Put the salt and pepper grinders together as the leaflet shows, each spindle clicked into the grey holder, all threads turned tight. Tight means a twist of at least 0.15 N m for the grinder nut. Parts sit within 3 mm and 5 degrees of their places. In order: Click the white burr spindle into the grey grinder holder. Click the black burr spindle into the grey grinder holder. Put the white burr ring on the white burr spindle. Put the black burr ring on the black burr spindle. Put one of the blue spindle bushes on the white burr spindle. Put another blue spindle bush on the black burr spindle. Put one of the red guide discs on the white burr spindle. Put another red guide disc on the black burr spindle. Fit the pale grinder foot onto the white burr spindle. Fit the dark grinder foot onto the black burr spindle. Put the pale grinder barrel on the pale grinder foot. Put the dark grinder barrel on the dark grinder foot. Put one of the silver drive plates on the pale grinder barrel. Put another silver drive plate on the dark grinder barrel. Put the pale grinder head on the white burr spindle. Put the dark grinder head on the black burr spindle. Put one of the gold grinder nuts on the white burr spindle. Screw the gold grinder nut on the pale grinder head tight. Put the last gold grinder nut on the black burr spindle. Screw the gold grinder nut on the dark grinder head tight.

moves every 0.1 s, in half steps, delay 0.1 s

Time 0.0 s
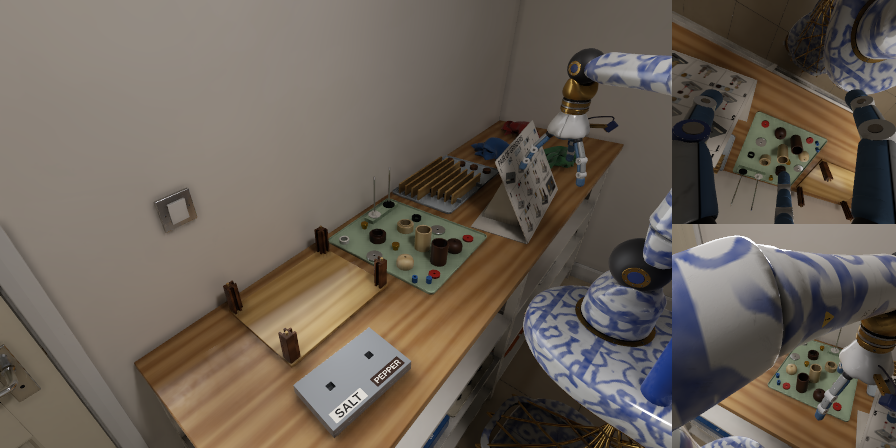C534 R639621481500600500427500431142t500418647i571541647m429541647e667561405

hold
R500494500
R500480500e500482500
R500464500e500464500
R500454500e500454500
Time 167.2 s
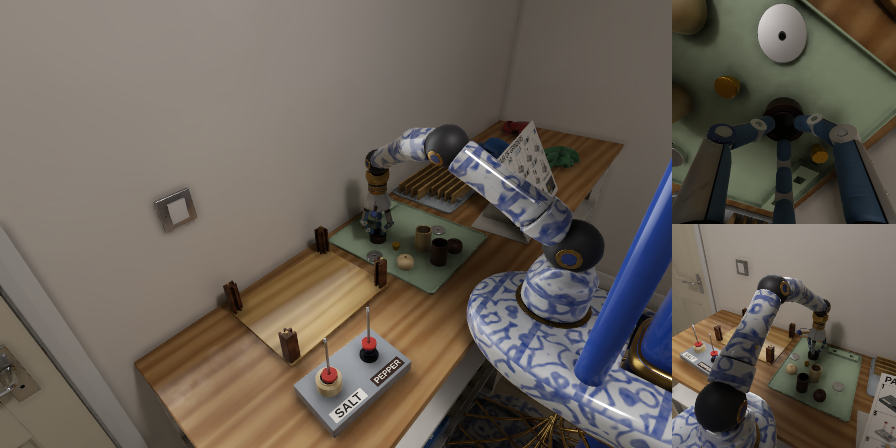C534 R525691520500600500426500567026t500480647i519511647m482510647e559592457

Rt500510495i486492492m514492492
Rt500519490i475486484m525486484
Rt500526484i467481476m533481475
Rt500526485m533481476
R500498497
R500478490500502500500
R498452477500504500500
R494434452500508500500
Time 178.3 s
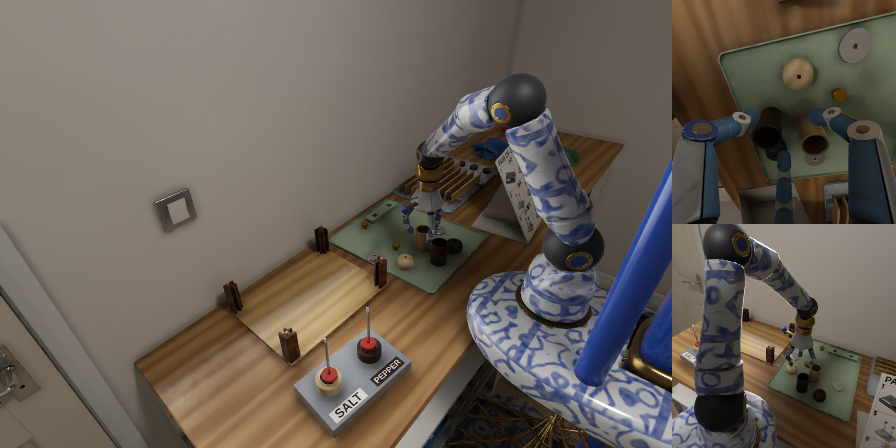C534 R558673492500600499488501599064t500460647i534520646m466520647e579561432

R518522584503502500500
R513518565
R507510537
hold
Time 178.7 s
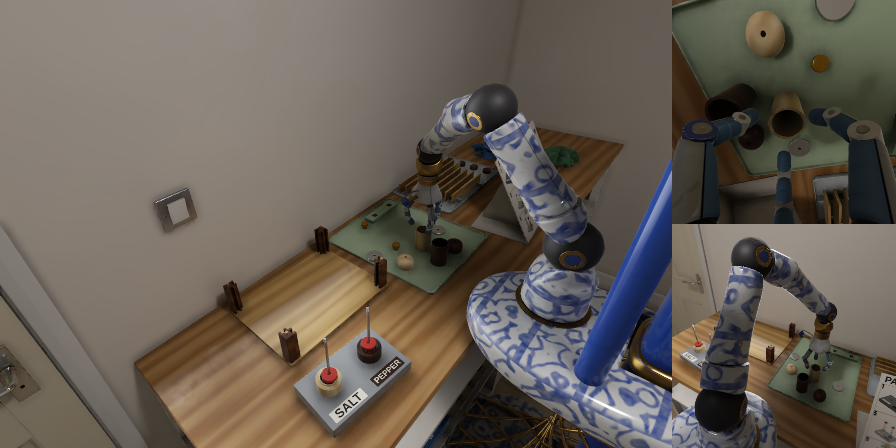C534 R561677506500600500489500599064t500460647i534520646m466520647e575567442

hold
hold
hold
hold
hold
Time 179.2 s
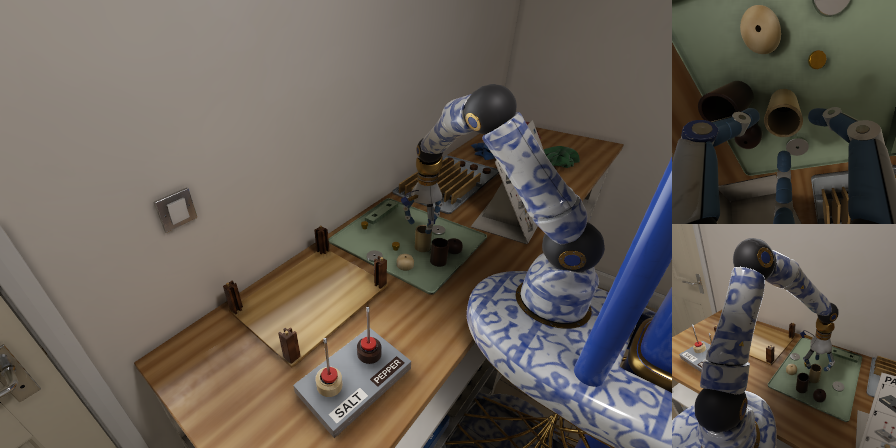C534 R561677506500600500489500599064t500460647i534520646m466520647e575567442

R500516500
R499534498
R499538498
R500532500e484516509
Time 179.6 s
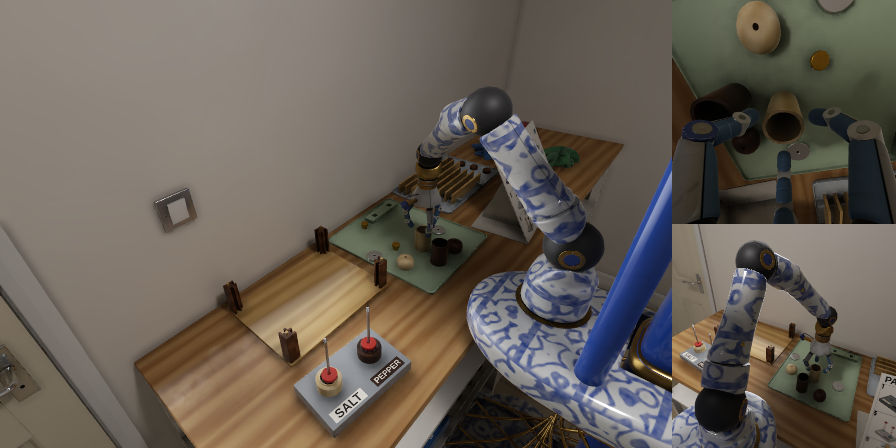C534 R560682506500600500489500599064t500460647i534520646m466520647e574569444

R500526500
R502524499
R502516499
hold
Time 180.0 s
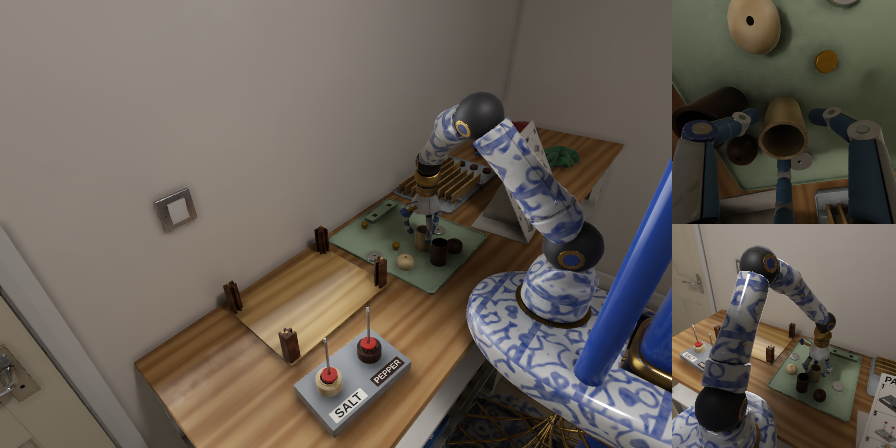C534 R560688506500600500489500599064t500460647i534520646m466520647e571572446

R500500500
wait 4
R500498500t500505500i496498500m504497500
R500496500
Rt500505500i496498500
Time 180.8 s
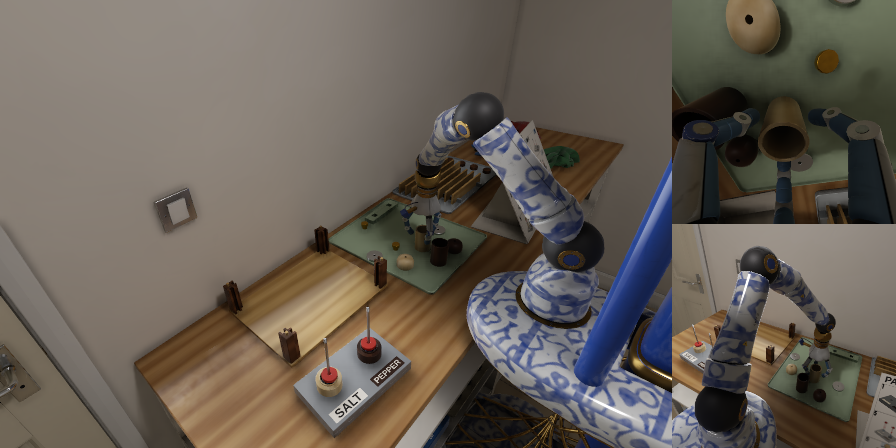C534 R560687506500600500489500599058t500463647i532519646m468518647e571572446

Rt500505500i496498500m504498500
Rt500505500i496498500m504498500
Rt500505500i496498500m504498500
Rt500502500i496498500m504498500
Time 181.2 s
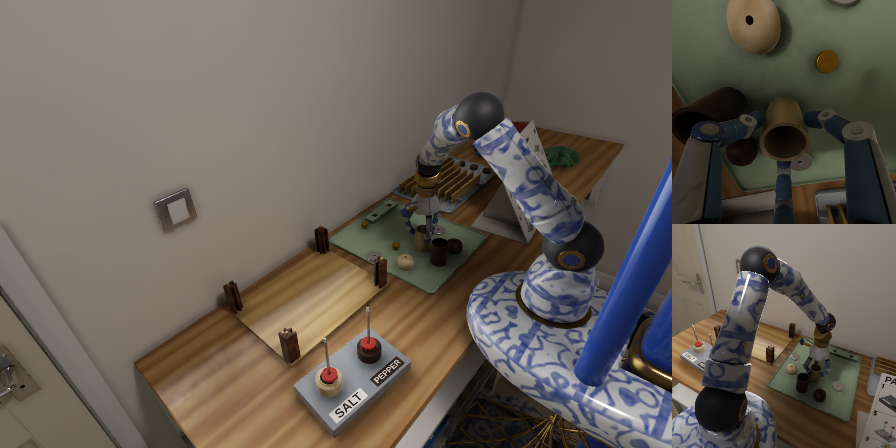C534 R560687506500600500489500599050t500468647i528517646m471517647e571572446

Rt500503499i498498499m503498499
Rt500508497i491494497m510494496
Rt500513495i485491494m516491493
Rt500514495i484490493m517490493
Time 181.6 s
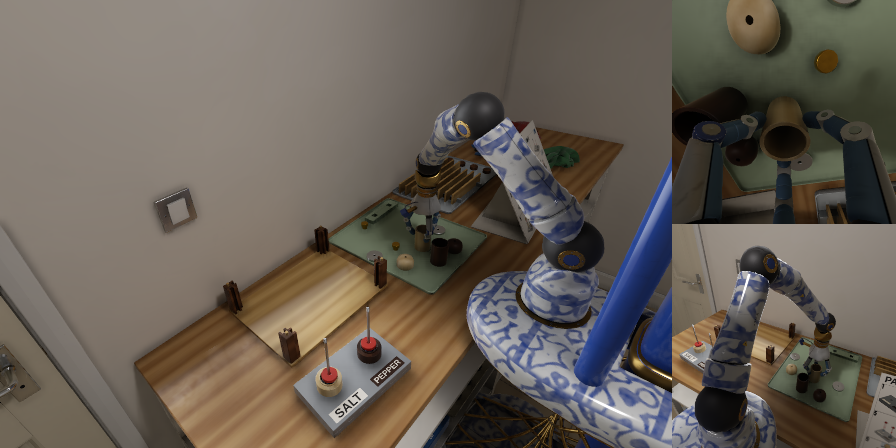C534 R560687506500600500489500599047t500469646i528516646m473516646e571572446

Rm516490494
Ri484491494m515490494
hold
R499496498
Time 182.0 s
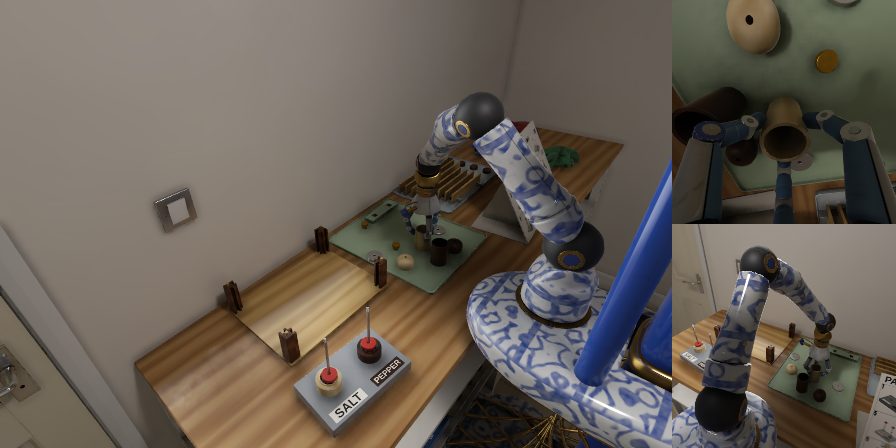C534 R560687506500600500489500599046t500470646i527516646m473516646e571572446

R496476491
R487452480
R474440455
R460440433
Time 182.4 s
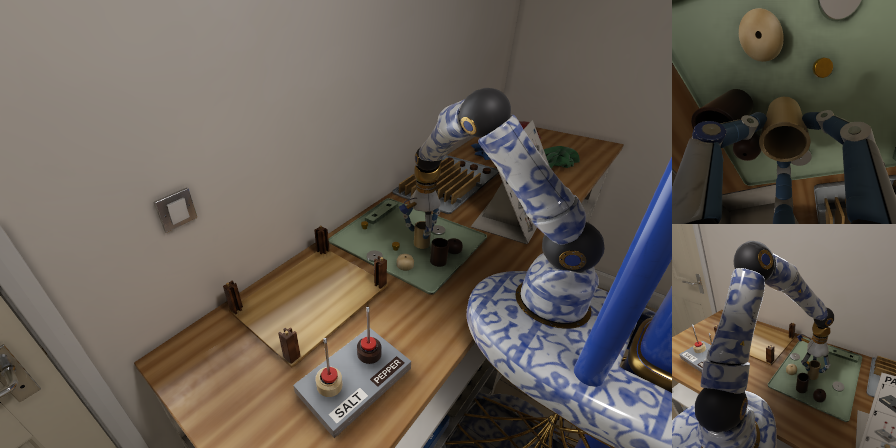C534 R559681503500600500489500599046t500470646i527516646m473515646e572569442

R453440420500498500500
R452440419
R452442419499498498500
R452442419499498498500
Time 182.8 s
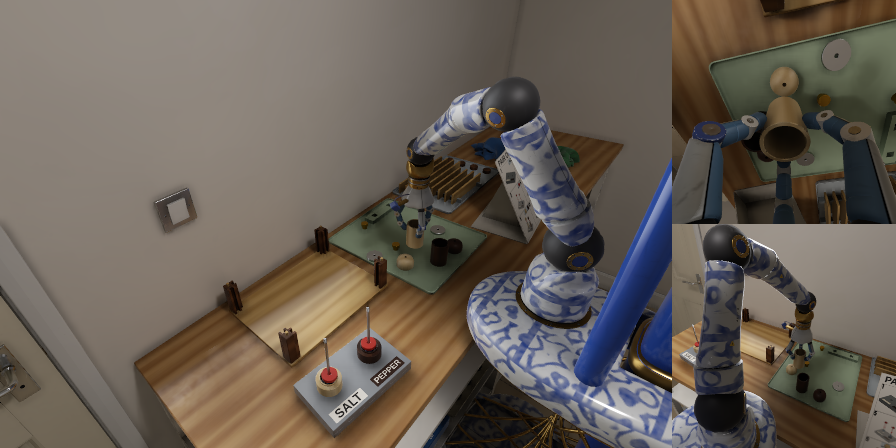C534 R549668486500600501488499599046t500470646i527516646m473515646e578561428

R452444419
R454446417498498501500
R452448416
R450450415498498501500
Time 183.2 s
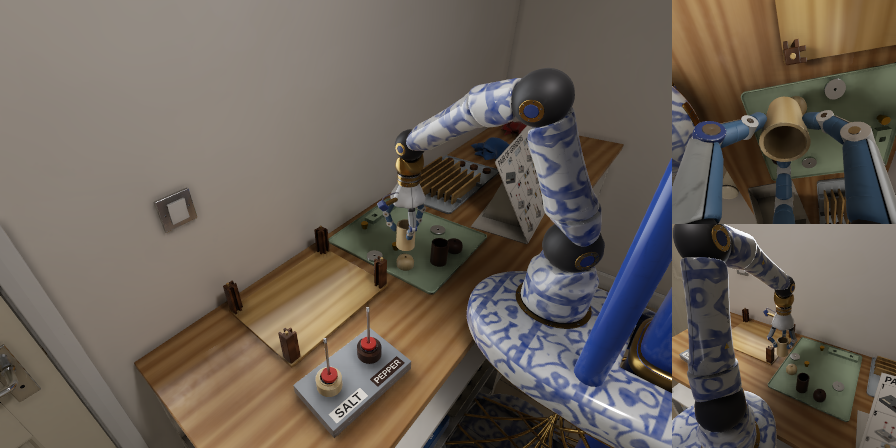C534 R540657469500600501487499599046t500470646i527516646m473515646e587555418

R448454414
R450458413499498498500e513494473
R449460411e505498474
R448464409497498500500e502500476
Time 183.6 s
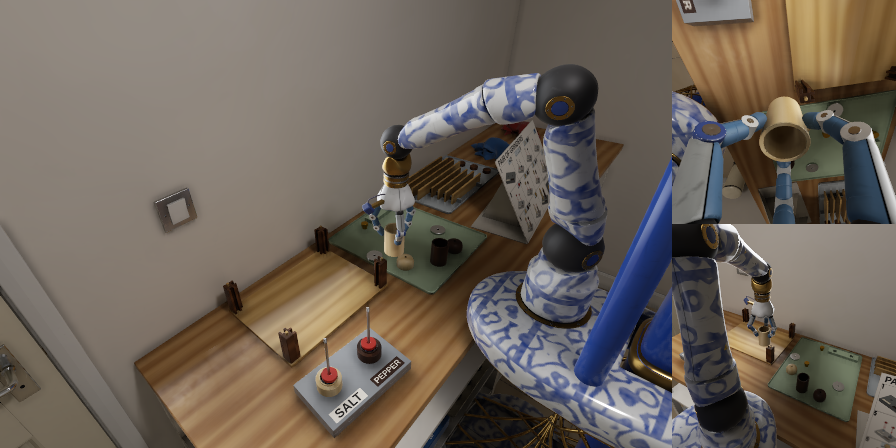C534 R530647451500600501486499599046t500470646i527516646m473515646e593553413

R448468409498498501500e496502478
R449470408498498501500e489506476
R448474407498498501500
R447478405
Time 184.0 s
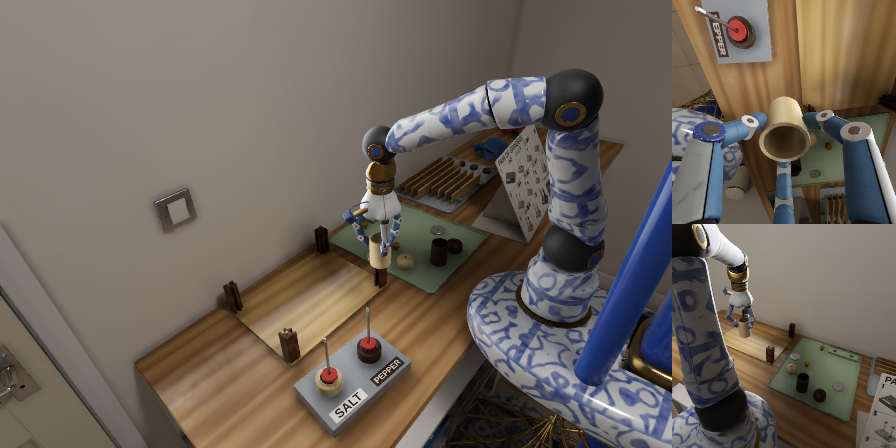C534 R517640429500600500484500599046t500470646i527516646m473515646e591554406

R445484406500498500500i485490494m516491494
R445488406
R445490406498498501500
R447492405498498501500
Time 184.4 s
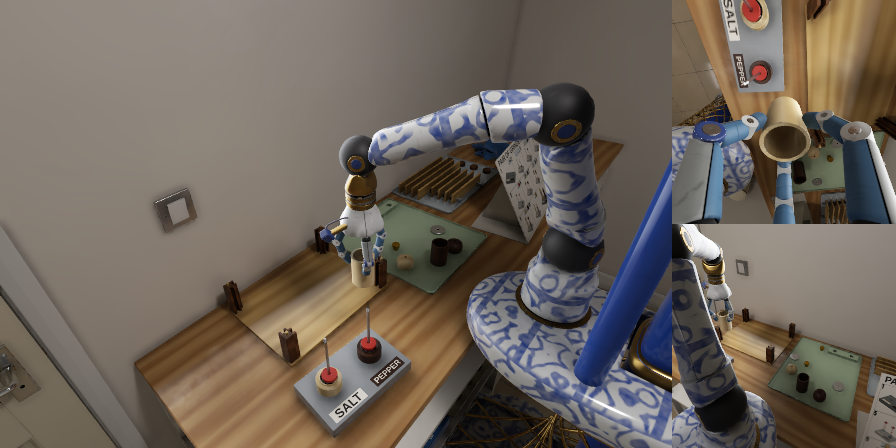C534 R506637410500600501483499599046t500470646i527516646m473516646e584558399

R447496405
R446500403498498501500
R445502406498498501500e455540456
R449504411498498501500e453544457
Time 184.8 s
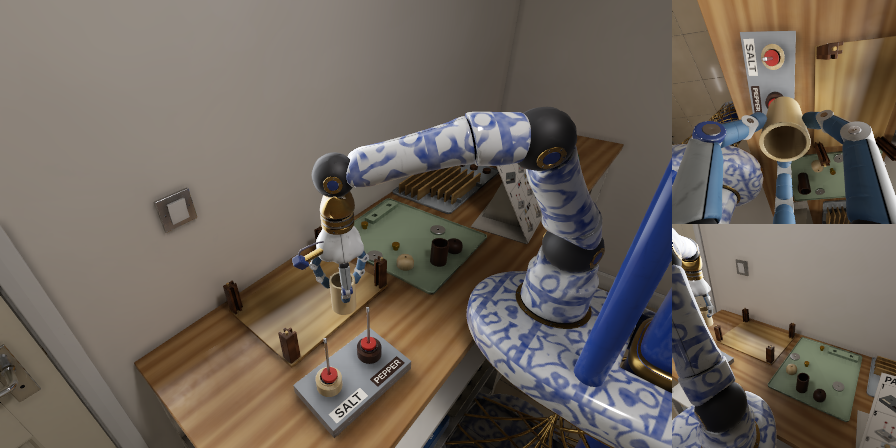C534 R495636390500600500482500598046t500470646i527516646m473516646e575565390

R457506422498498501500
R467506439
R481502467
hold
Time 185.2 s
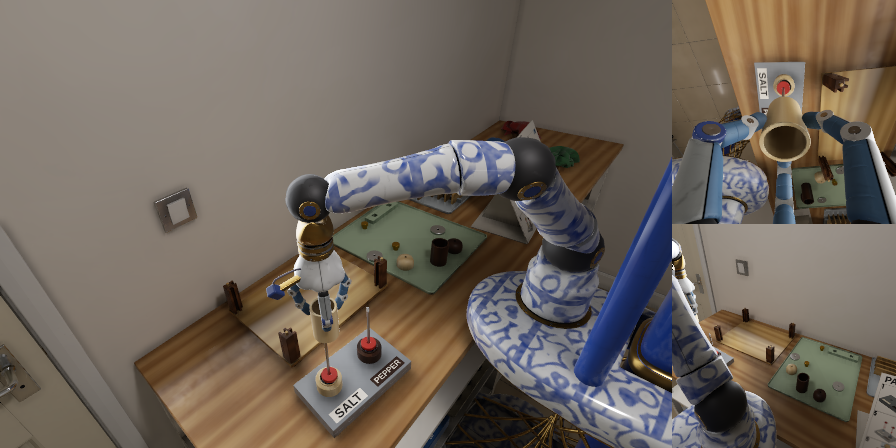C534 R488637376500600500481500598046t500470646i527516646m473516646e568572385

hold
hold
hold
Rm515490494
hold
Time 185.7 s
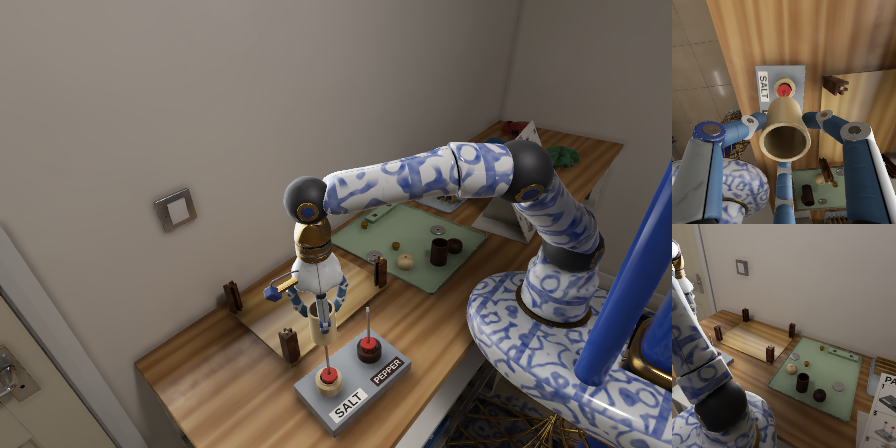C534 R488637377500600500481500598046t500470646i527516646m473516646e568572385

hold
R500528500
R498560501
R498582501
R500588500
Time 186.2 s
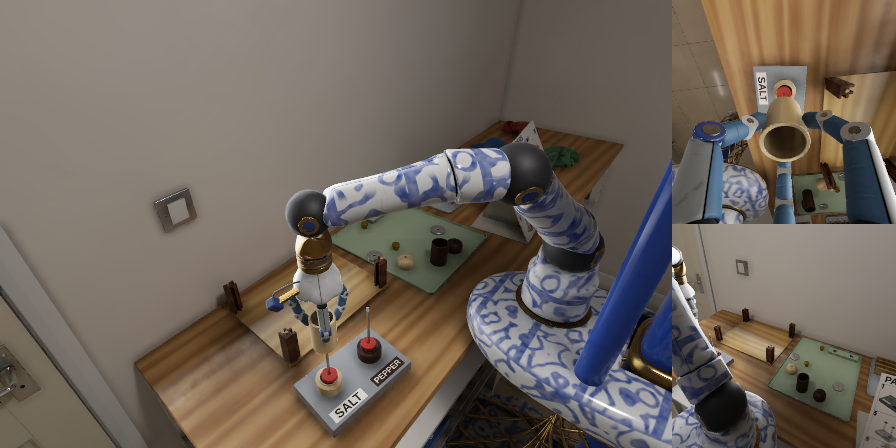C534 R487645377500600500481500598046t500470646i527516646m473516646e567573384

R500590500
R500588500
R500574500
R501558502
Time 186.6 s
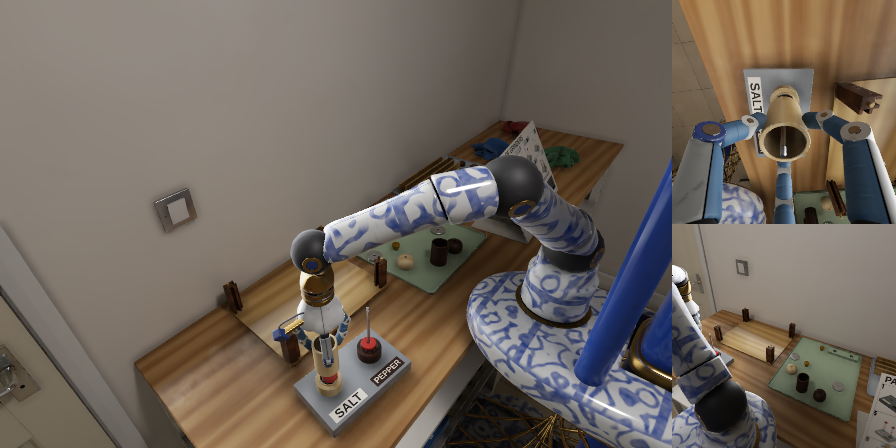C534 R487664376500600500481500598046t500470646i527516646m473516646e564577382

R501532502
hold
hold
hold
hold
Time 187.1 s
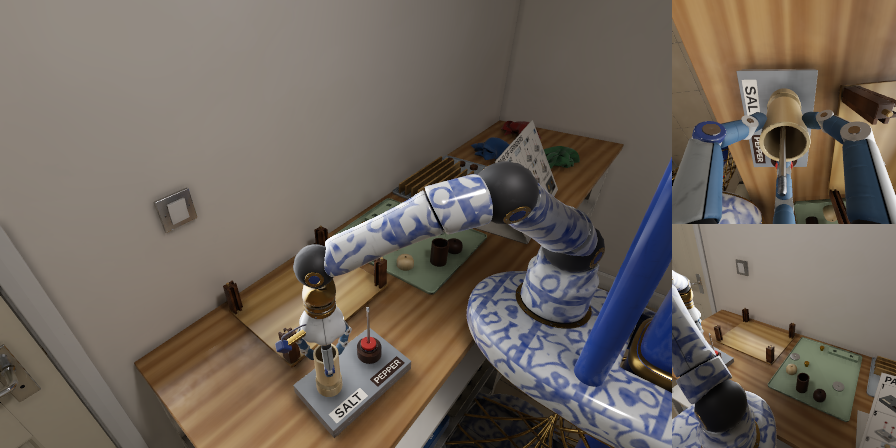C534 R487670376500600500481500598046t500470646i527516646m473516646e563579382

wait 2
R500500500
R499504498
R499506498
R502508499
R503508500
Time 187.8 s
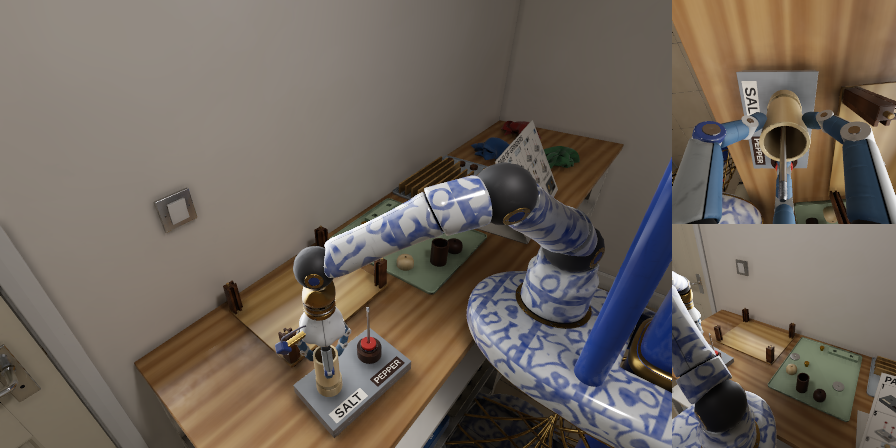C534 R487671376500600500481500598046t500470646i527516646m473516646e562580381

R503508500
Re500506493
R500500500i484491494m514490495
hold
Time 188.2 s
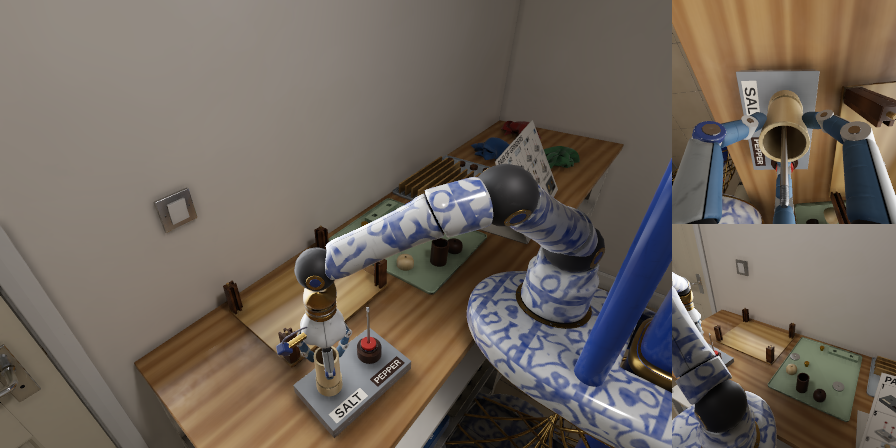C534 R487671376500600500481500598046t500469646i527516646m473515646e563580380

hold
hold
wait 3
R501500502e496496508
hold
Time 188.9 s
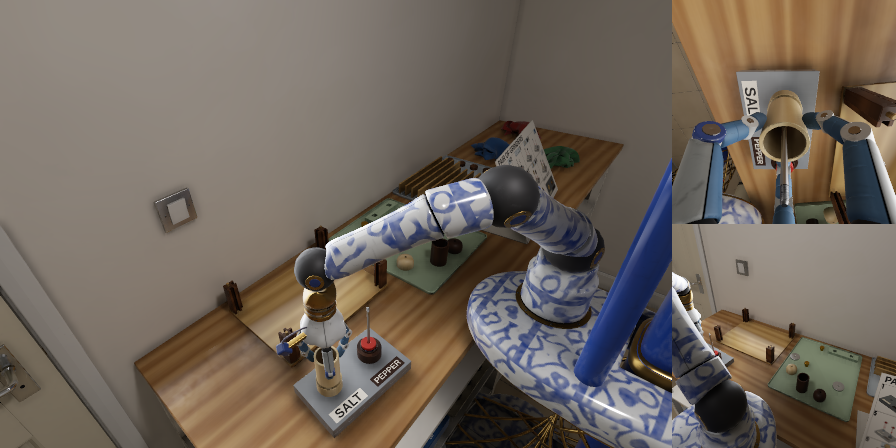C534 R487671376500600500481500598046t500470646i527516646m473515646e562580381

hold
R497502500
hold
R500502500
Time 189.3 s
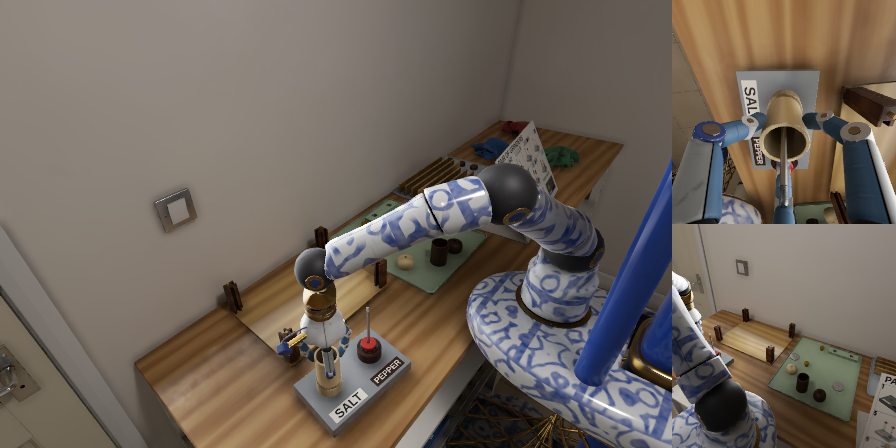C534 R487672376500600500481500598046t500470646i526516646m472515646e562580381

R503504500
R504506499
Ri486490495m516491494
hold
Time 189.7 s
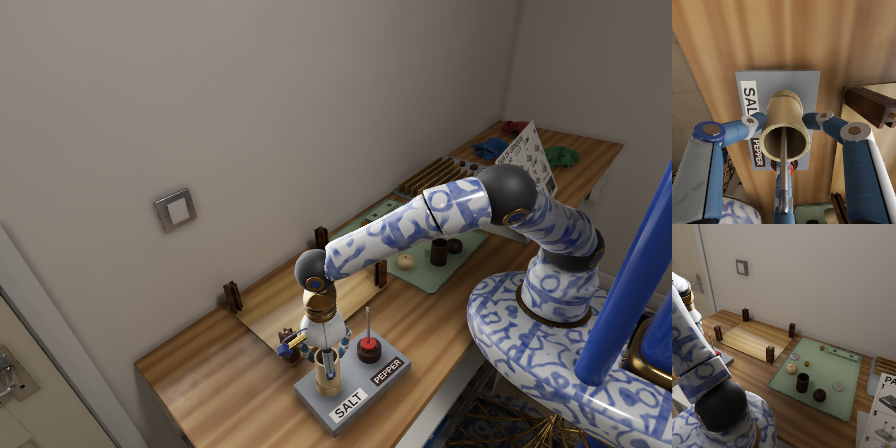C534 R487673376500600500481500598046t500470646i526516646m472515646e562580381

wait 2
Rt500508498i491494497m509494497
Rt500501500i498499500m502499500
Rt500499500i501500500m499500500
Rt500499500i501501500m499501500
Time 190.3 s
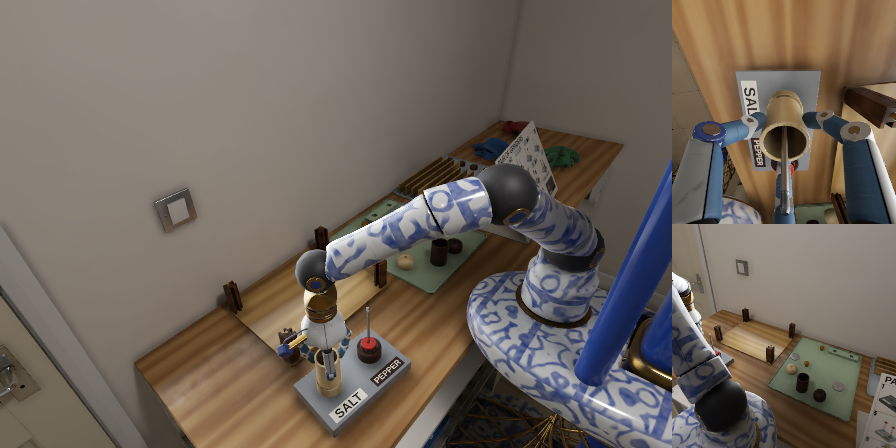C534 R487673376500600500481500598049t500468647i529517646m472516646e562580381

Rt500498500i501501500m498501500
Rt500498500i502501500m498501500
Rt500494500i505503500m495503500
hold
Ri503502500
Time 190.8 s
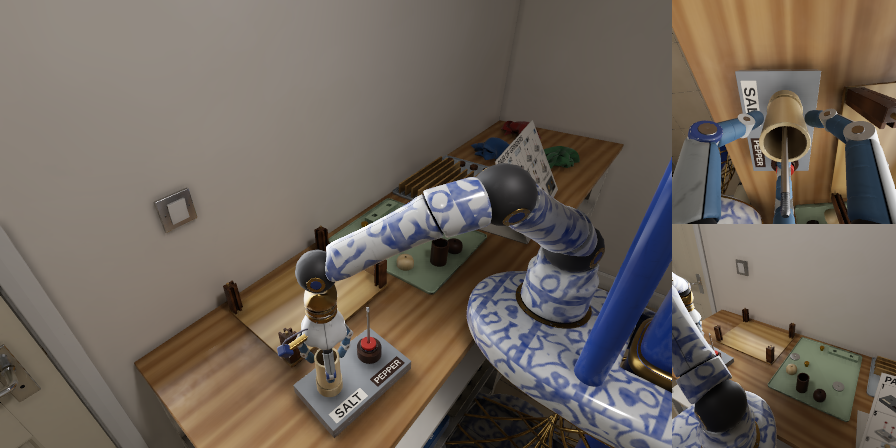C534 R487673376500600500481500598057t500464647i532519646m469518646e562580381

hold
hold
hold
R501462502t500499500i501500500m499501500
R505426506
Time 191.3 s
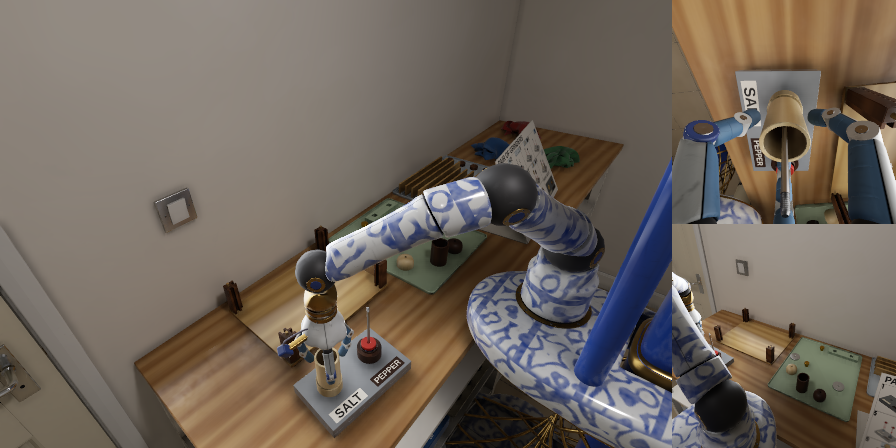C534 R487672376500600500481500598062t500461647i533520646m466519646e562580381

R519408526
R535414547
R550432567
R561450582
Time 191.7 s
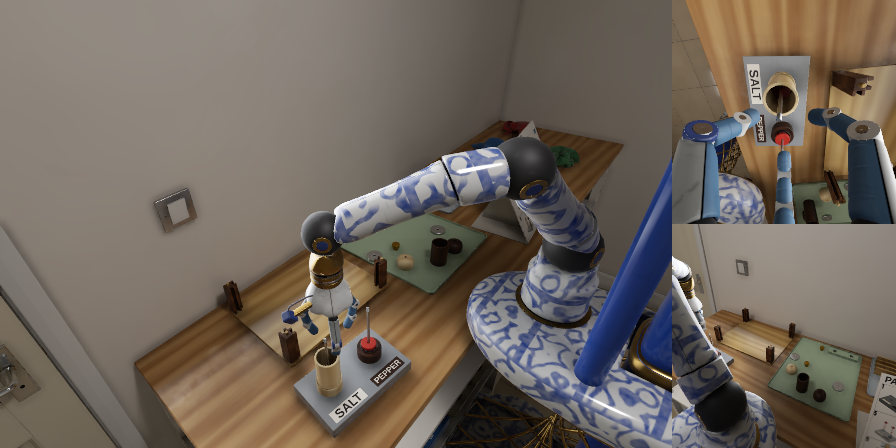C534 R494653385499600499481500598064t500461647i534520646m466520646e572568388

R566460588
R567464590
R567468590
R568472591
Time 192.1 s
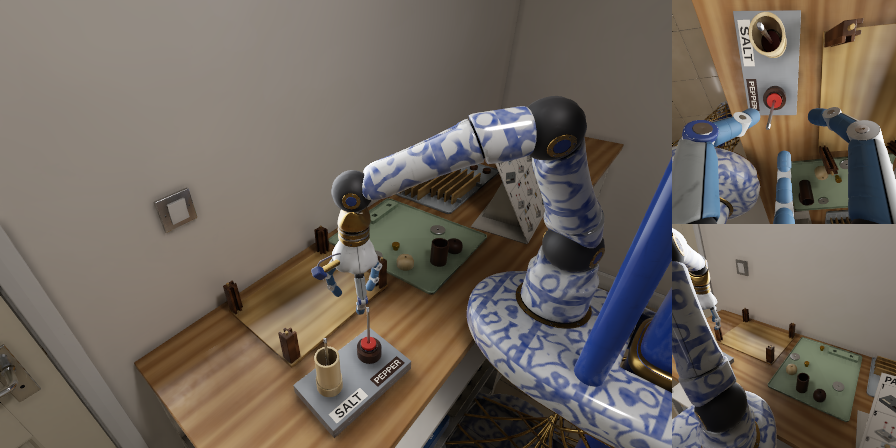C534 R506647401499600499481501598064t500461647i534520646m466520646e581560395

R569480593
R569488593
R569498593
R569508593
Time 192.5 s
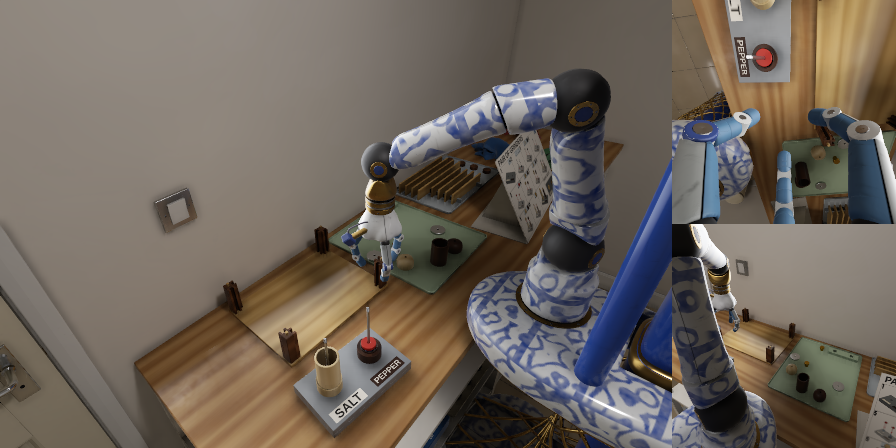C534 R520643420499600499481501598064t500461647i534520646m466520646e593553406

R569518593
R567526590
R566536588
R566544585
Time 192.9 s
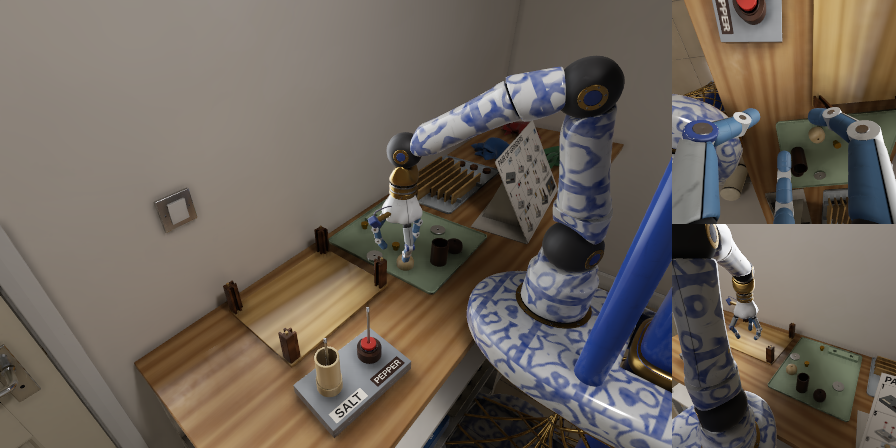C534 R536649441499600499481501598064t500461647i534520646m466520646e603550414

R562548583e492502506
R561552582
R560554580
R562554581
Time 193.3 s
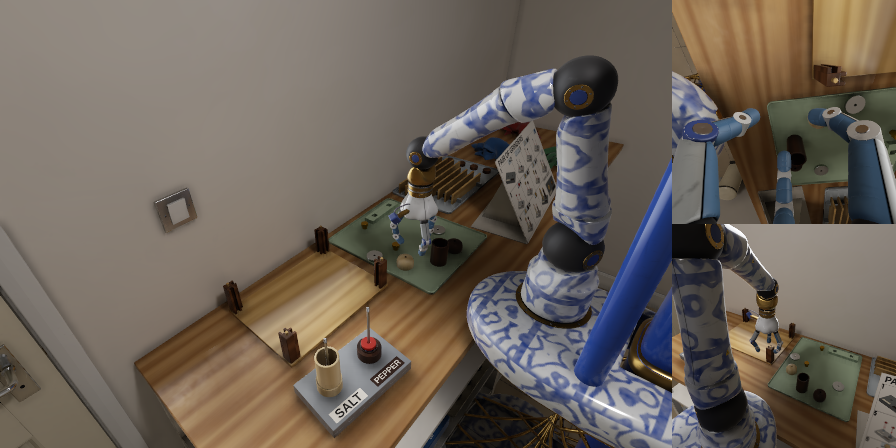C534 R548660458499600499481501598064t500461647i534520646m466520646e599551416

R564554582
R562554583503500498500
R562552583
R560550580
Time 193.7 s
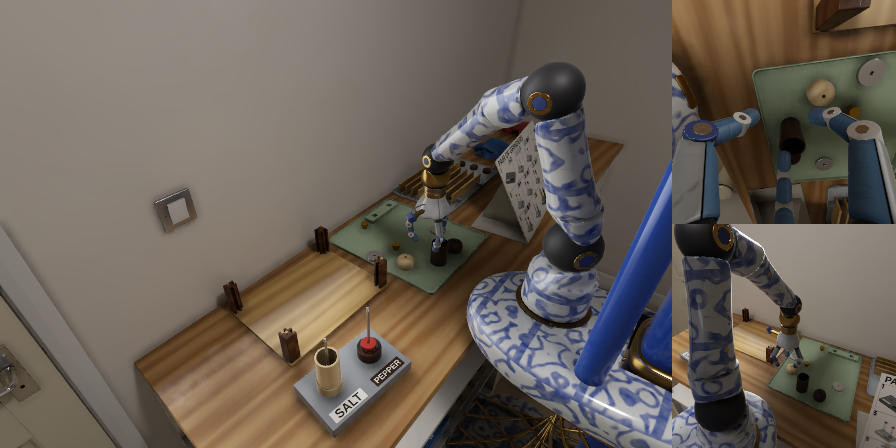C534 R560670474500600499481501598064t500461647i534520646m466520646e592553420

R553542568
R542532553
R524516529
R508504511
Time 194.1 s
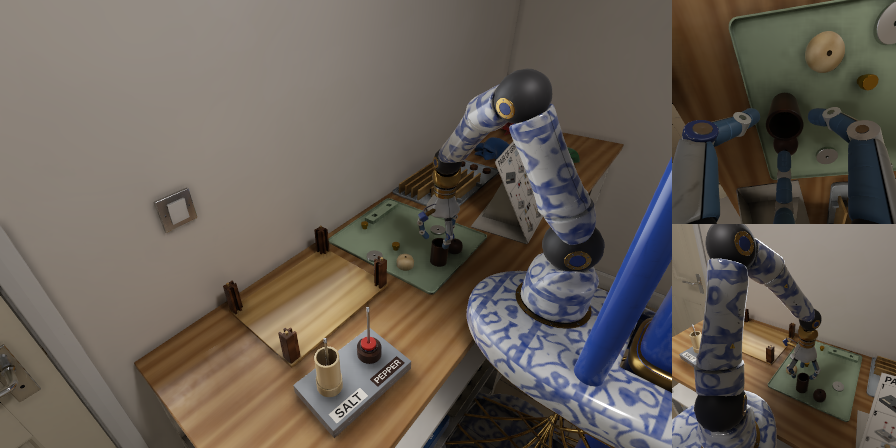C534 R570678487500600500481500598064t500461647i534520646m466520646e584558430

hold
R500500500500500500500
R500500500
hold
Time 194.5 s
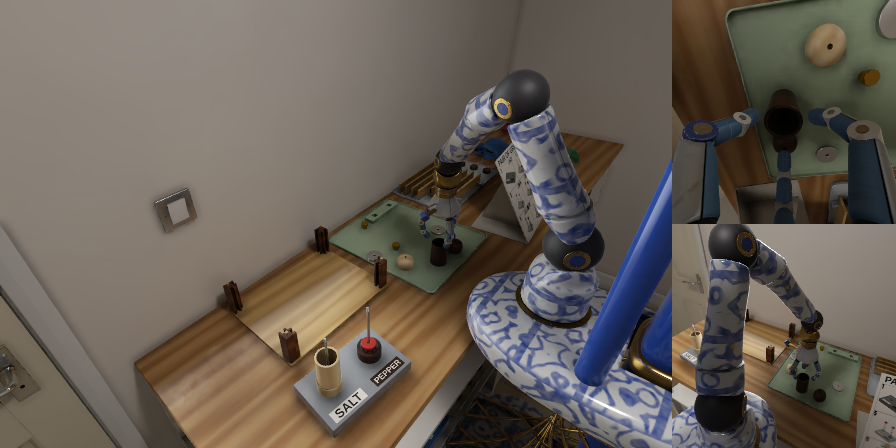C534 R570678487500600500481500598064t500461647i534520646m466520646e584558431

hold
hold
R499522498e482510506
R499542498e470520517
R499550498
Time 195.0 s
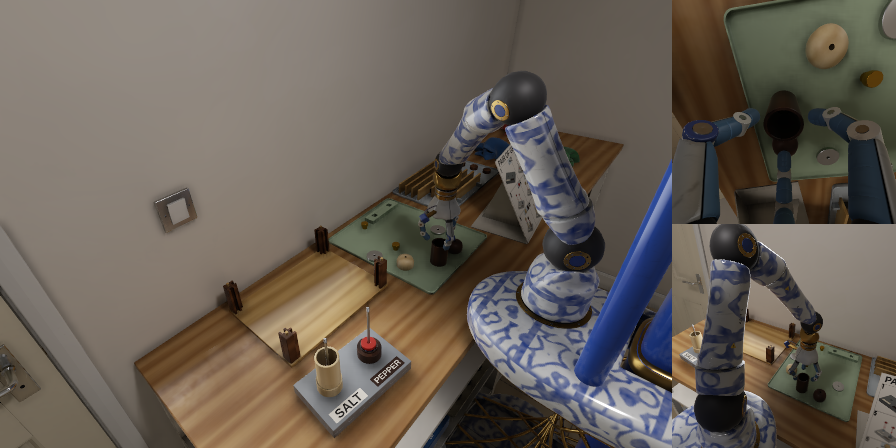C534 R570681487500600500481500598064t500461647i534520646m466520646e582559432

R500540500
R502524499
hold
hold
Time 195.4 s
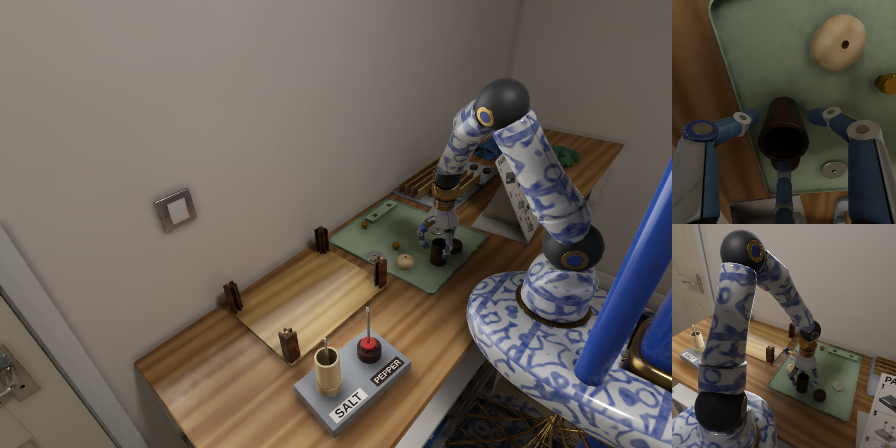C534 R570688487500600500481500598064t500461647i534520646m466520646e578563436

R500498500
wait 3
R500498500t500505500i496498500m504497500
R500496500
Rt500505500
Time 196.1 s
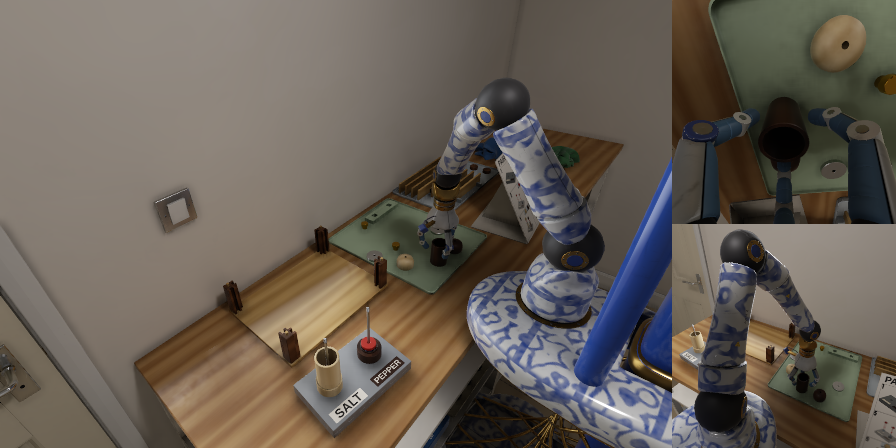C534 R569688487500600500481500598063t500461647i534519646m466520646e578563436

Rt500505500i496498500m504498500
Rt500505500i496498500m504498500
Rt500505500i496498500m504498500
Rt500500499i496498500m501499500
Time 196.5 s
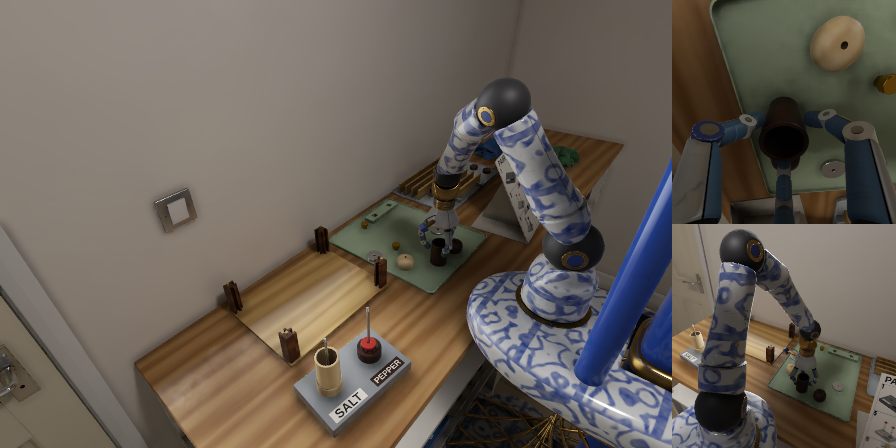C534 R569687487500600500481500598050t500468647i529517646m471517647e578563436

Rt500503499i498498499m503498499
Rt500508497i492495497m509494497
Rt500514496i486492494m516491494
Rt500514496i484491494m517490494
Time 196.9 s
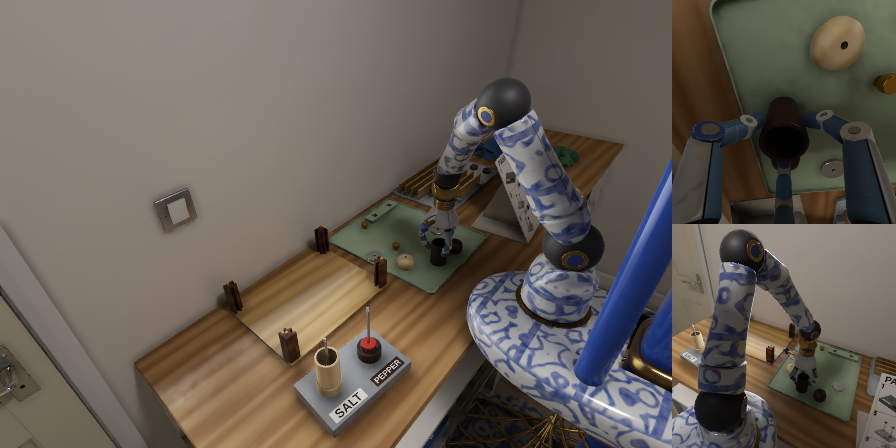C534 R569687487500600500481500598048t500469646i528516646m471516646e578563436

Rt500513496
hold
R499496498
R495474494
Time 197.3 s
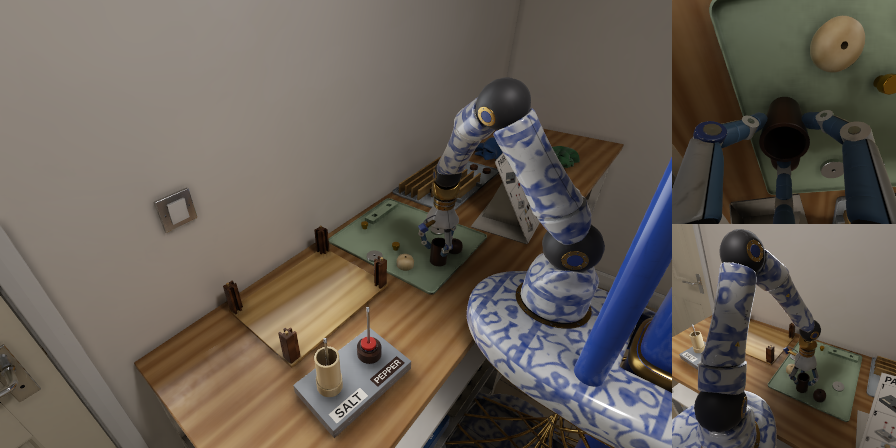C534 R569687487500600500481500598046t500470646i527516646m472516646e578563436

R488452484
R474438462
R460434440
R453432430
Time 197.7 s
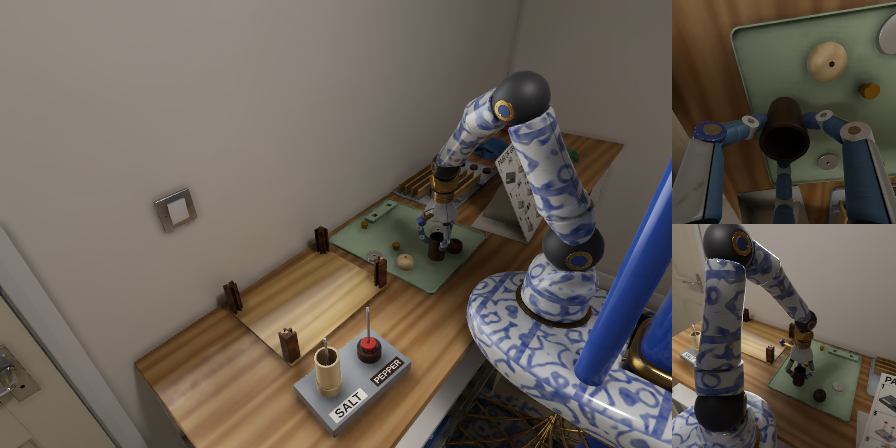C534 R564676479500600500481500598046t500470646i527516646m472516646e586556425

R452432429
R452432431
R450434430
R451436427
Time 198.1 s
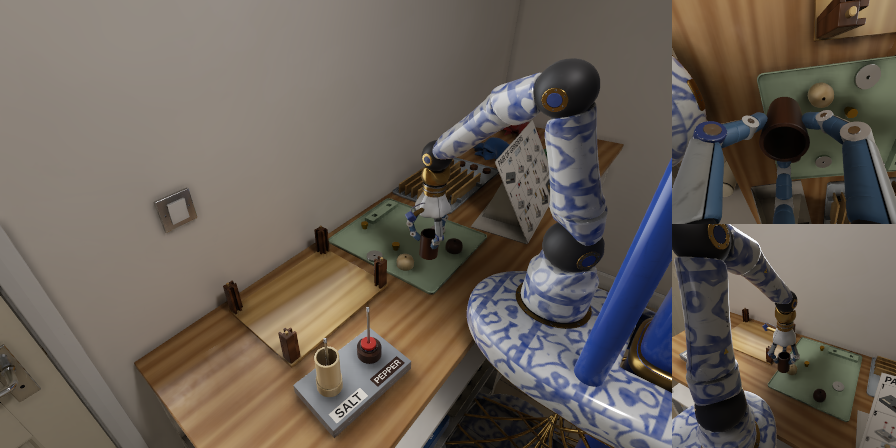C534 R555661465500600500481500598046t500470646i527516646m472516646e600551417

R451438424
R450442425
R448446424
R446448421
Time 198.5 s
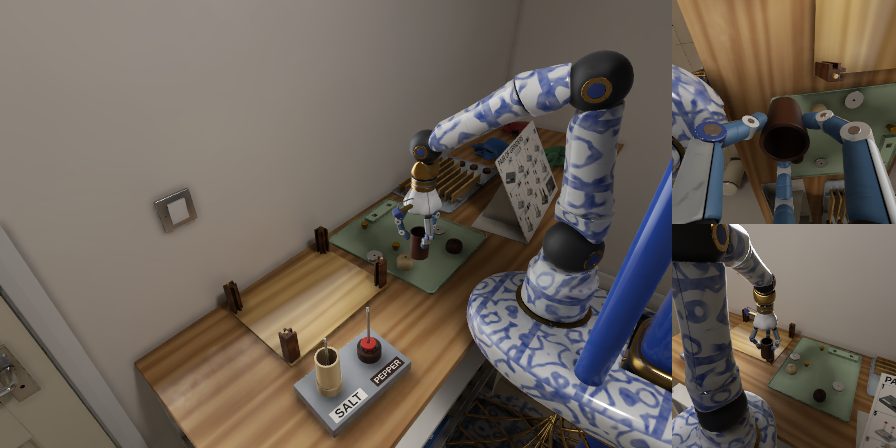C534 R544649449501600501481499598046t500470646i527516646m472516646e608549417

R446452418
R445458416
R445462416
R442466416
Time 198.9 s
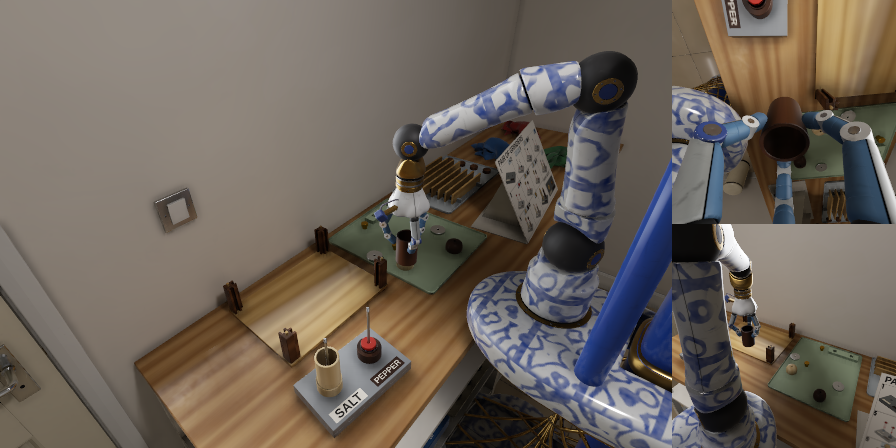C534 R535641434501600501481500598046t500470646i527516646m472516646e608549415

R441472414
R442480411
R442486411e455512456
R442496411
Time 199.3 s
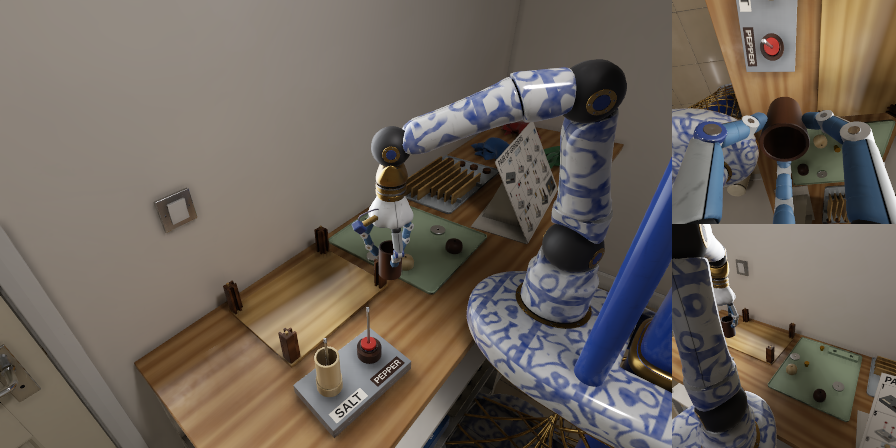C534 R523635416501600500481500598046t500470646i527516646m472516646e601551409

R443506413
R452514429
R464516445
R480510470
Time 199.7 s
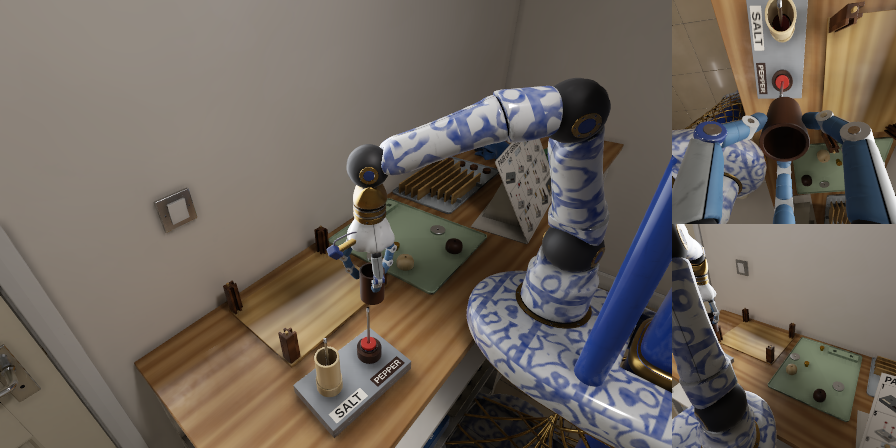C534 R511637398501600501481500598046t500470646i527516646m472516646e589556398

hold
hold
Rm517491493
hold
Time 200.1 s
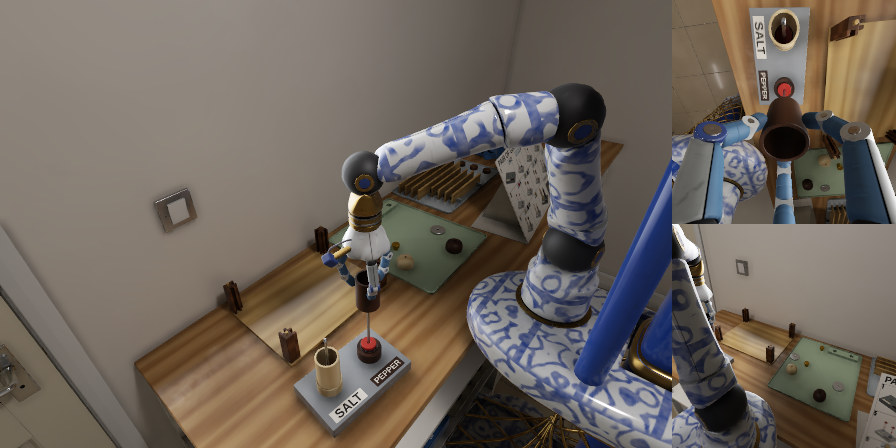C534 R510637396501600500481500598046t500470646i527516646m472516646e588556397

hold
hold
R500530500
R500560500
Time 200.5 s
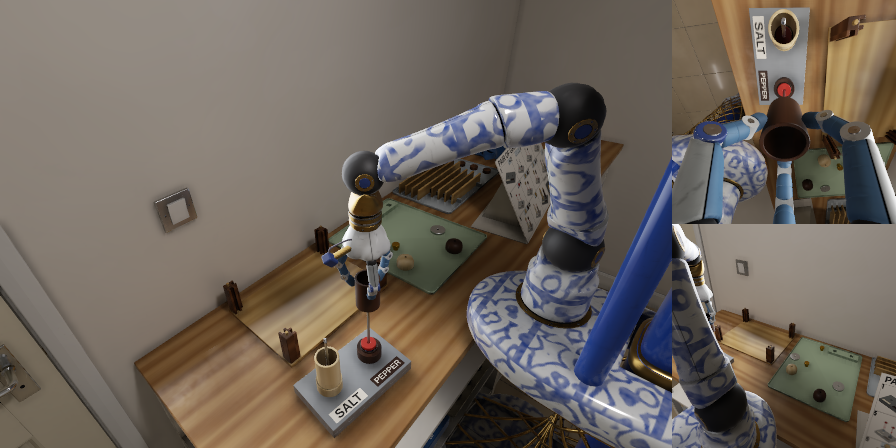C534 R510638396500600500481500598046t500470646i527516646m473516646e588556398

R500582500
R500588500
R502590499
R501588502e469524478
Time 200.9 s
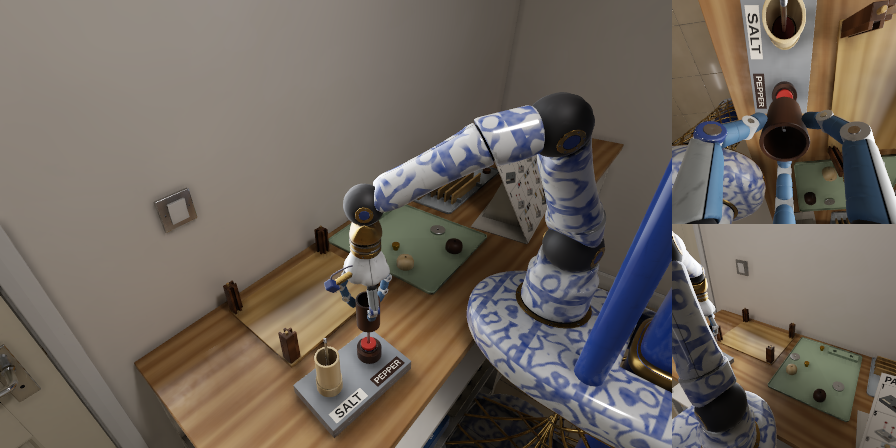C534 R510658396501600500481500598046t500470646i527516646m473516646e582560394

R501574502
R500558500
R501532502
hold
